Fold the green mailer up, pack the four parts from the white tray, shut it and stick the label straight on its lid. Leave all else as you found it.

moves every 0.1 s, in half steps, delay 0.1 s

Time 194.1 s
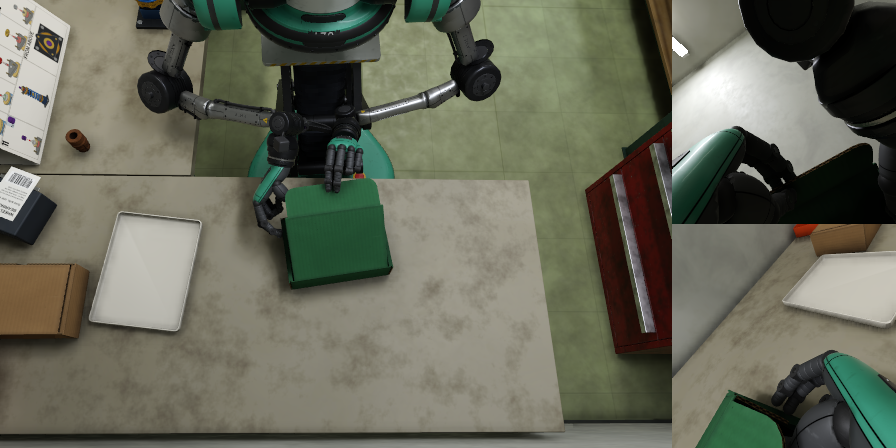C571 R481751337547551428412526461024t515527624i524566625m506566625r490540566l479539560e408742417 L506733352491514401501599514000t516453622i524441625m506442624r490460563l479461557e591742431

R494498515 Ll501500498
R485494525500498500500 Lr500500497l500500498
R471490529502494502500
R458486520504488504500 Lr500499497l500500498
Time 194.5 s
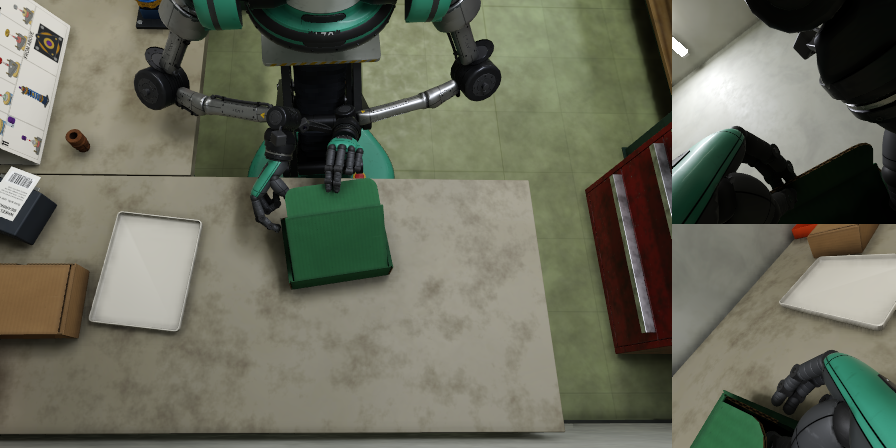C571 R479750340547551428412526460024t515527624i524566625m506566625r490540566l479539560e406741419 L506733352491514401501599514000t516453622i524441625m507442624r490460560l479461554e591742431

R446482496505478509500e419438507
R450482474507470511500
R468484460507468513500 Lt503474485i497516493r499499499l500499499
R487486454507466513500
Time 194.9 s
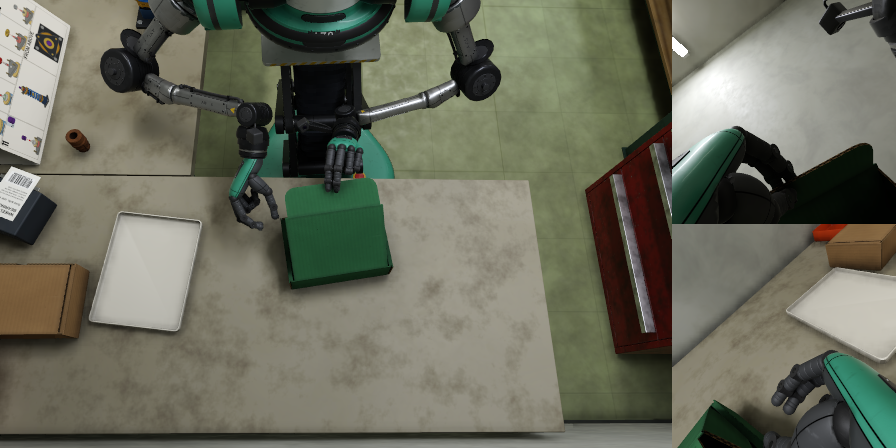C571 R469747339555557439418522447024t515527624i524566625m506566625r490540566l479539560e392730421 L506733352491514401501599514000t516453622i524441625m507442624r490459558l479461552e591742431

R499488454507466513500
R501490454507468513500 Lr500499499l500499499
R501490454507468513500
R501490452507466513500
